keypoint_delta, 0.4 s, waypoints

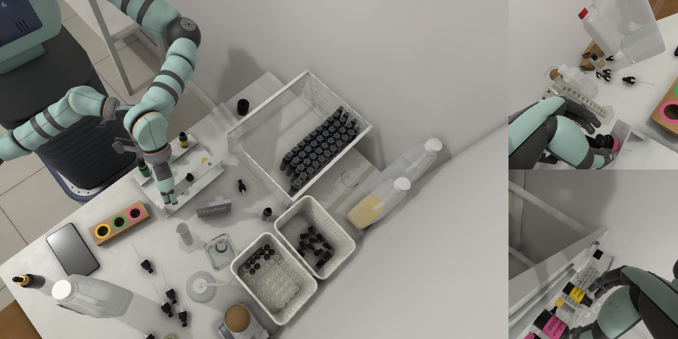R -206 853 461, 66 31 -69, 72 0 69, 54, tips 12 6 104, 20 73 105, 5 73 105. L -145 815 271, 0 100 0, -42 0 91, 31, tips 13 -18 104, 20 -61 105, 5 -61 105. Base. Camera 928, 9 92 38, 100 -9 0

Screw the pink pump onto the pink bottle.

R500500500497500497504500503t500500500i500500500m500499500 L500522500505500489495500510t500494500i500506500m500508500 B500500500
